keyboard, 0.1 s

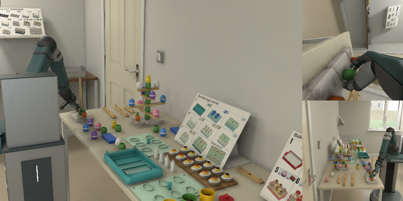R -458 696 2170, 57 77 29, -46 0 89, 47, tips 15 15 125, 21 77 126, 4 77 126. Base. Camera 745, 1 27 96, 100 -3 0

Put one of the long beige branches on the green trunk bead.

> a2 r7 s1 q1
